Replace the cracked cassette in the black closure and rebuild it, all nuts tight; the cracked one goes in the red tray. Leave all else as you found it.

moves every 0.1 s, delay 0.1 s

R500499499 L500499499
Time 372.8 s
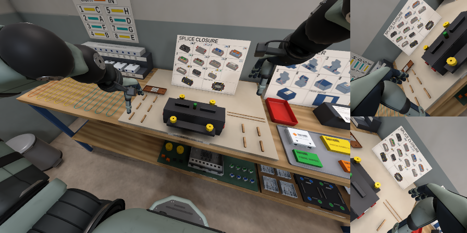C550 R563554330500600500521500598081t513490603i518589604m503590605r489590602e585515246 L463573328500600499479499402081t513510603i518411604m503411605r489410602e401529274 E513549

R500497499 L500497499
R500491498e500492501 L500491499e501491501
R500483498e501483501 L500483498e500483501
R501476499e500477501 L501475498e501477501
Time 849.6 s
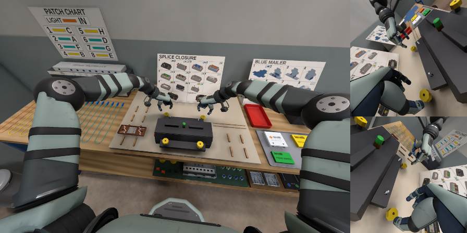C550 R539625363500600499414500551028t513512604i513567605m505536562r491534555e583550290 L485626368500600499405500468028t513489604i513433605m505464562r492466555e430551304 E506549

R500507499 L500508498
Le499507502
hold
hold
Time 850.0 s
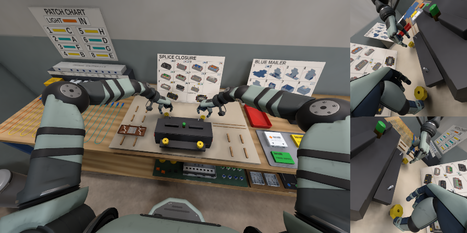C550 R539628364500600500415500552028t513512604i513567605m505536562r491534555e584552291 L485629369500600500406500467028t513489604i513433605m505464562r492466555e429553305 E506549

hold
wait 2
L500498499
hold
hold
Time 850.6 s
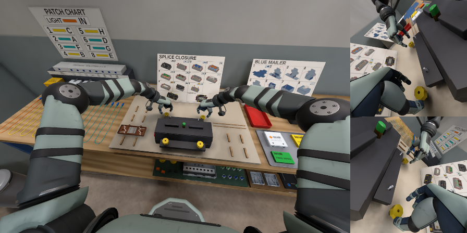C550 R539628364500600500415500552028t513512604i513567605m505536562r491534555e584552290 L485629369500600500406500467028t513489604i513433605m505464562r492466555e429552305 E506549

hold
R501503499500502500500t500502500i500498500 L500502498500498500500t500497500i500502500
R502506498500503500500t500503500i500497500 L500506498500497500500i500503500
R502510498500503500500t501514498i501487498m500500498r500500499 L500510499t500486498i501514498m500500498r500500499
R501511499t500502500i500498500m499500500r500500501 L500511499500499500500t500498500i500502500m500499500r499500500
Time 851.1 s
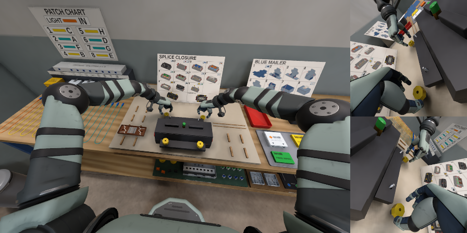C550 R540630364500600500416500554024t513514604i513564605m505536562r491534555e584553291 L485631369500600500407500464024t513486604i513435605m505464562r492466555e429553305 E506549

R500510499t500509499i500492499m500500499r501500500 L500510499t500491499i500508499m500500499
R500507499t499496501i499505501m500500501r500500501 L500508499t500504501i500495501m500500501r500500501
R500504499
Rt500495501i500505501 Lt500505500
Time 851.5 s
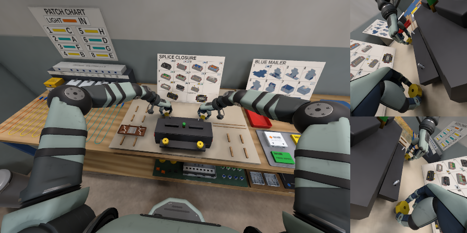C550 R540634364500600500416500555019t513518604i513562605m505536562r491534555e584555291 L485635369500600500407500464019t513482604i513438605m505464562r491466556e429555306 E506549

Lt500503500
Rt500499500 Lt500501500
hold
Ri500499500 Li499500500
hold
R500498499
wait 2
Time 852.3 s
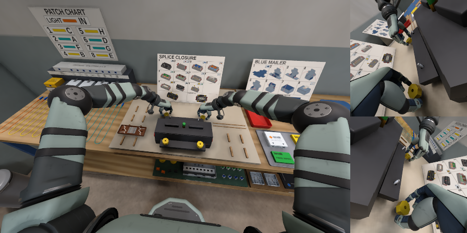C550 R540634364500600500416500555022t513516604i513563605m505536562r491534556e584555291 L485635369500600500407500464022t513485605i512437605m505464562r492466556e429555306 E506549

hold
Rt500503500i500496500 Lt500496500i500504500
Rt500505500i500495500 L499500498t500495500i500506500
Ri500495500 Lt500495500i500506500
Rt500504500i500494500 Lt500496500i500506500
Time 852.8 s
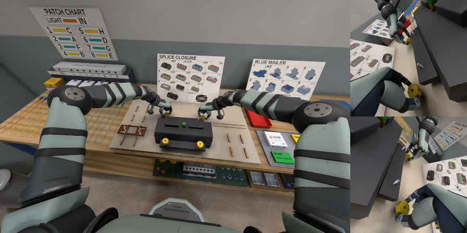C550 R540634364500600500416500555017t513519604i513559606m505536562r491534556e584555291 L485635369500600500407500464016t513481605i512441606m505464562r492466556e429555306 E506549

Rt500504500i500494500 L500499499t500496500i500502500
Rt500502499i500497499 Lt500497499i501505499r500500499
Rt501508498i501492497m500500498r500500498 Lt501491498i502510497m500500498r500500498
R500500498t501513497i502487496m500500497 Lt501487496i502515495m500500497r500500497
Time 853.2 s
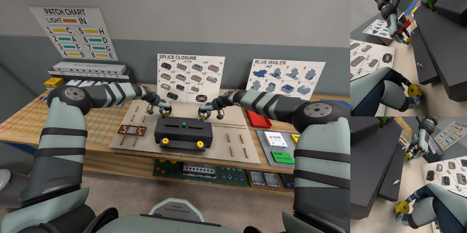C550 R540634364500600500416500555014t513520604i513557605m505536562r491534555e584555291 L485635369500600500407500464014t513480605i513443605m506464562r492466555e429555306 E506549

Rt501514496i502487496r500500497 Lt501486496
Rt501514496i502487496m500500497 Lt501485496i502514496m500500497r500500498
Rr500500498 Lr500500498
Rm500500497r500500498 Lm500500497r500500498
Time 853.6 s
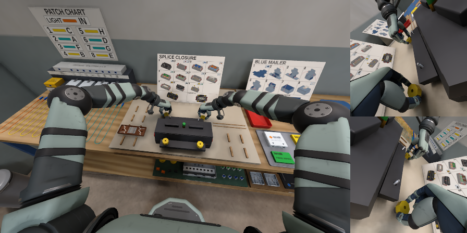C550 R540634364500600500416500555013t513521604i513556605m505536558r491534552e584555291 L485635369500600500407500464013t513479604i513444605m506463558r492466552e429555306 E506549

Rr500500498
Lm500500497r500500498
Rm500500498r500501498
hold
R500497499 L500497499m500499498r500499498
R500495499m500501498r500501498 L500495499
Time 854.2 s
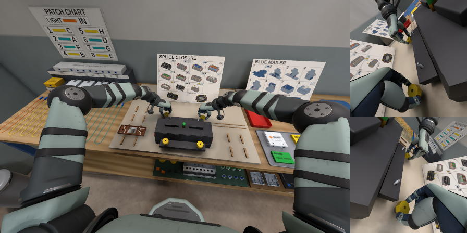C550 R540634364500600500416500555013t513521604i513556605m505536555r491535549e584555291 L485635369500600500407500464013t513479604i513444605m506463554r492466549e429555306 E506549

R500488498501499500500 L500488498500498500500
R499478497500496500500 L500478497500496500500
R497466496500492500500 L501465495501492500500r500499499
R495456494500486500500 L503456492500486500500
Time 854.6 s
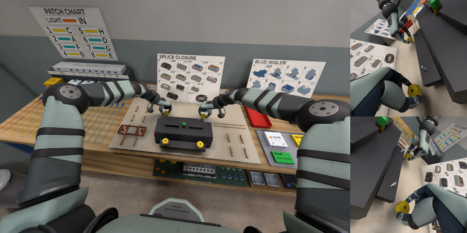C550 R540628363500600500414500552013t513521604i513556605m505537553r491536547e584550289 L485629368500600500408500460013t513479604i513444605m506462553r492465548e428550303 E506549

R492455489500482500500 L506455487500482500500
R487464483500481500500 L509464480500481500500
R484477480500483500500 L511477476500483500500
R483489480500486500500 L512489477500486500500e498489492
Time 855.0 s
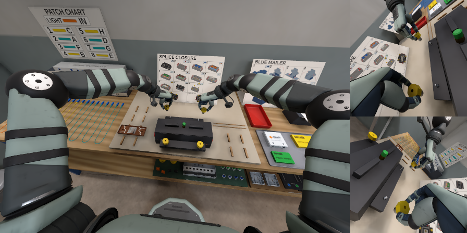C550 R537613360500600500405500532013t513521604i513556605m505537553r491536547e582544288 L487614364500600500419500441013t513479604i513444605m506462553r492464547e426540298 E506549

R487497485500491500500 L509497483500491500500
R494500492 L504499491
hold
hold
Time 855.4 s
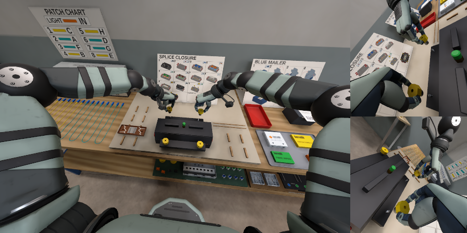C550 R532610354500600500402500518013t513521604i513556605m505537553r491536547e581541287 L491611357500600500428500430013t513479604i513444605m506462553r492464547e425536296 E506549

L500500499
R500501499 L500501499
R500503499 L500503498
R500505499 L500505498
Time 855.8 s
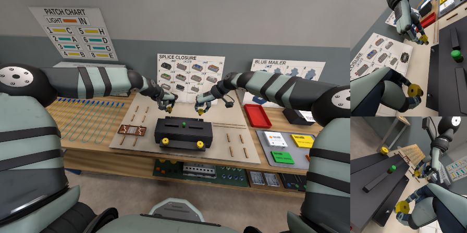C550 R532611354500600500402500519013t513521604i513556605m505537553r491536547e581541287 L491612357500600500428500430013t513479604i513444605m506462553r492464547e425537296 E506549

R500505498 L500505498
R499505498 L500505498
R499505498 L500505498
R499505498 L500505498
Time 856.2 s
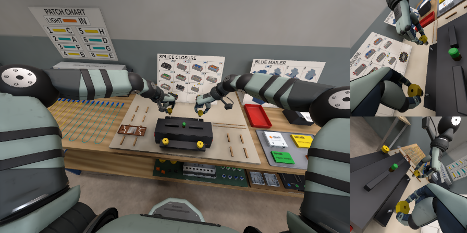C550 R532613354500600500402500519013t513521604i513556605m505537553r491536547e581542287 L491614357500600500428500430013t513479604i513444605m506462553r492464547e425537296 E506549

R500505498 L500505498
R500505499 L500505498
R500505499 L500505498
R500505498 L500505499
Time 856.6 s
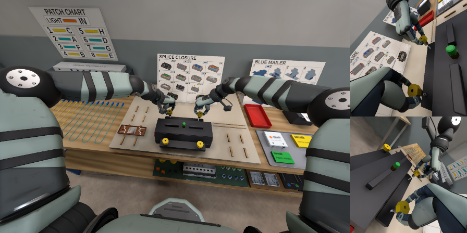C550 R531616354500600500402500519013t513521604i513556605m505537553r491536547e581543288 L491617356500600500428500430013t513479604i513444605m506462553r492464547e425539297 E506549

R500505498 L500505499t502485496r500499500
R500504499 L500504499
R499503499 L501503499
R499502499 L501502499
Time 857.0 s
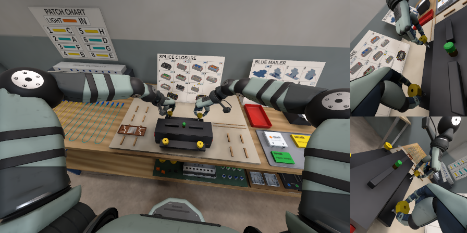C550 R531618353500600500402500519013t513521604i513556605m505537553r491536547e581544288 L491619356500600500428500430013t513479604i513444605m506462553r492464547e425539298 E506549

R499502500 L500502500
R499502500 L499502500
R499502499 L500502500
R500502498 L500503499
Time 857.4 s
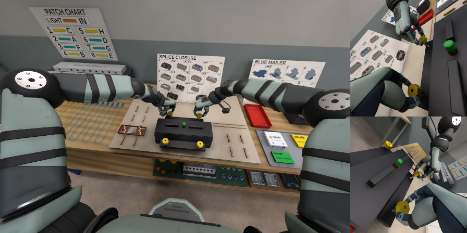C550 R531619354500600500402500519013t513521604i513556605m505537553r491536547e581545289 L491620357500600500428500430013t513479604i513444605m506462553r492463547e425540298 E506549

R500503498t502514497 L500504498
R501505498 L500504498
R500505499 L500504498
R500504499 L500505498
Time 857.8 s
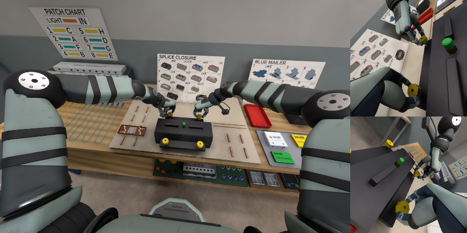C550 R531621354500600500402500519013t513521604i513556605m505537553r491536547e581546289 L491622357500600500428500430013t513479604i513444605m506462553r492463547e426541299 E506549

R500503499 L500504498
R500499498 L500498498
hold
hold
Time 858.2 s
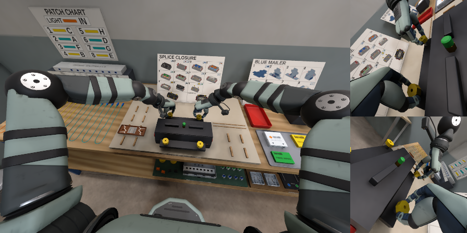C550 R531621354500600500402500519013t514521604i513556605m505537553r491536547e581546289 L491622357500600500428500430013t513478604i513443605m506462553r492463547e426541299 E506549

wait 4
L500499498t503487497
L500501498
hold
L500499499
L500499498
hold
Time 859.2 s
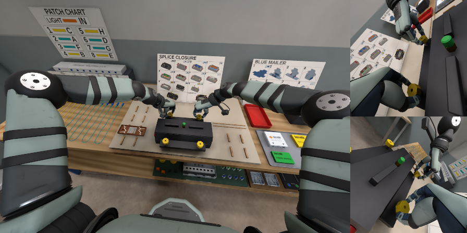C550 R531621353500600500402500519013t513521604i513556605m505537553r491536547e581546289 L491622357500600500428500430013t514478604i513443605m506462553r492463547e426541299 E506549

hold
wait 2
R500499498500502500500 L501499498500502500500
R500499498500506500500 L502498499500506500500
R500500498500521500500 L502499499500518500500
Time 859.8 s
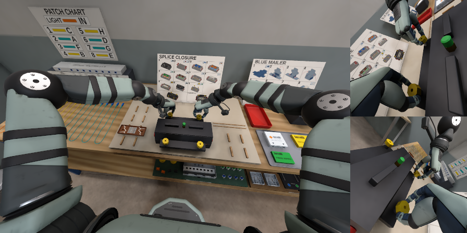C550 R531621353500600500402500521013t513521604i513556605m505537553r491536547e581546289 L491622356500600500427500432013t514478604i513443605m506462553r492463547e426541299 E506549

R501500498500536500500 L501499498500531500500
R501499498500545500500 L501499498500540500500
R501500498500550500500 L501499498500544500500
R500500498500552500500 L501499498500545500500t500486496
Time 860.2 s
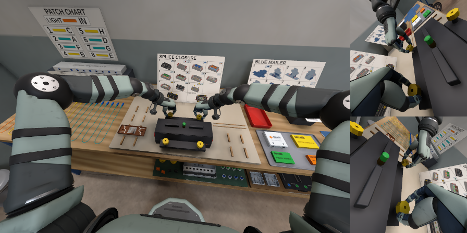C550 R531621353500600499425501567013t512521604i514556605m505537553r491536547e585542285 L491622357500600500404500471013t515478604i512443605m506462553r492463547e426544300 E506549

R500499498501552500500e479490504 L501499497500546500500
R500499498501552499500 L501500497500546500500
R500499498500552499500 L501500497500545500500
R499499498500552499500 L501500497500545500500
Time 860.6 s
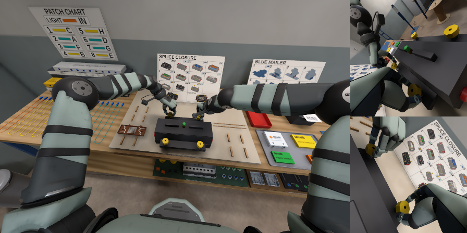C550 R531621353500600499491501600013t512521604i514557605m505537553r491536547e578537285 L492622357500600500407500536013t514479604i513444605m506462553r492463547e437549306 E506549

R499499498501551499500 L501500497500544500500
R499499498501545499500 L501500497500539500500
R499499498501536500500 L500500496500531501500
R499499498500522500500 L500500496500518501500
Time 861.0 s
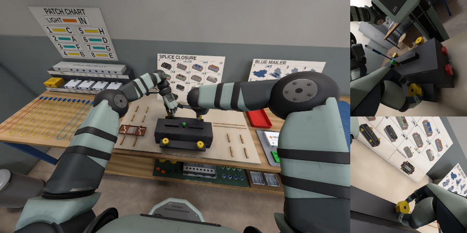C550 R531622353500600500555500584013t512521604i514556605m505537553r491536547e557537290 L492622357501600500443500582013t514479604i513444605m506462553r492463547e453561310 E506549

hold
hold
Rt504513496
Rt503510498i500490498 Lt499489497i501510497
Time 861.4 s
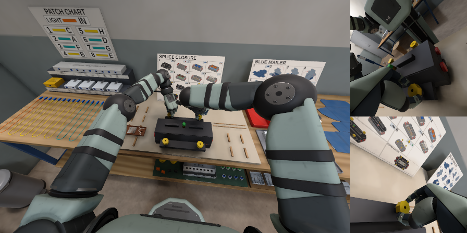C550 R531622353500600500565500576013t512522604i514557605m505537553r491536547e550539291 L492622357500600500452500588013t514479604i513444605m506462553r492463547e457566310 E506549

Rt501503499i500496499 L500499497t500496499i501504499
Rt499500500i501500500 L499499498t501500500i500499500
Rt499499500i501500500 L499498498500499500500t500501500
Rt500499500i501500500 L499498498i500499500
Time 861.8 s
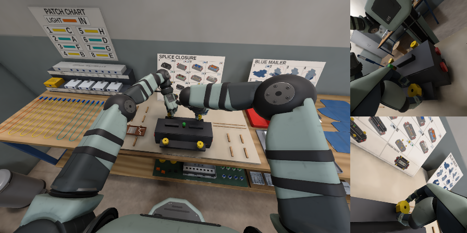C550 R531622353500600500565500576015t512521604i513559605m505537553r491536547e550539291 L492622357500600500451500587015t515480604i513442605m506462553r492463547e458566310 E506549

R500498499500499500500t500499500 L499498498500499500500t500501500
Rt500497500i500502500 L499499498500499500500t500503500i500498500
R501499498501497500500t500497500i500502499 L499499498500497500500i500496500
R501500498500493500500 L499499498500493500500
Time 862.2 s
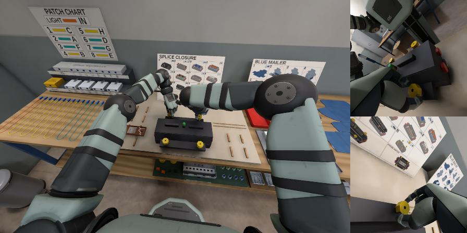C550 R531621353500600500564500577018t512519604i514560605m505537553r491536547e550539291 L491622357500600500450500587018t514482604i513440605m506462553r492463547e458566310 E506549

R501500499500478500500t500498500m500499503r500499503 L500499498500478500500i500498500m500501502r500501502
R501500500500461500500i499501500m500499506r500499504 L500499499500461500500t499501500m500500505r500501504
R501499499500450501500t501499500m500499506r500499505 L499498498500449500500m500500505r500501504
R501499498500445501500m500500505r500499505 L499498498500445500500m500500505r500501505
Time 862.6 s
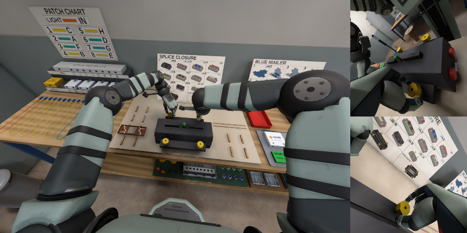C550 R531622353500600499520501598020t512517604i513562605m505536558r491535551e566535287 L492622357500600499415500552021t514484604i512438605m506463557r492465550e444554308 E506549

R500499499500443501500m500500504 L499498499501443500500t499500500m500500504r500501504e453476485
R500499500500443501500 L500499500501443499500m500500504r500501504
R501500501500442501500r500500501 L499499500501443500500
R500500500500442501500 L499499499500443500500
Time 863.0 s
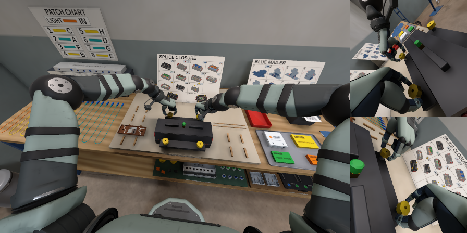C550 R531621353500600499451501587020t513516604i513562605m505536562r491534555e580537284 L491622357500600499402500483021t513484604i513438605m506463561r492466555e430546303 E506549

R501500500500442501500 L499498499500444500500
R500499499500443501500 L500499499501444499500
R500499499500443501500 L501499499501443499500e528489502
R500499499500443500500 L501499499501443500500
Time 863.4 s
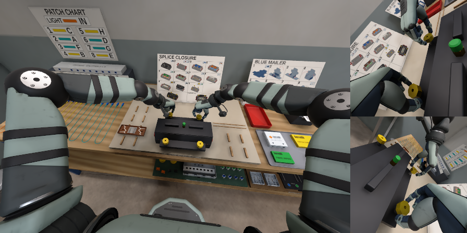C550 R531621354500600500401500513020t513516604i513562605m505536562r491534555e579546290 L491622357500600499454499411021t513484604i513438605m506463562r492466556e430539299 E506549

R500500499500443500500 L501500499500443500500
R499500498500444500500 L501500499500444500500
R499499497499451500500 L501500498500451500500
R499499497499461500500 L501500498500460500500
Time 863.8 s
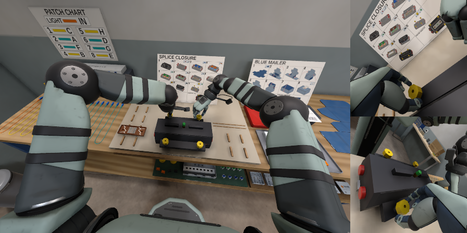C550 R531622354500600500416500445020t513516604i513562605m505536562r491534555e567556298 L491622357500600500522500402021t513484604i513438605m506463562r492466556e447537300 E506549

R499499497500477500500 L501500498500476500500
hold
hold
hold
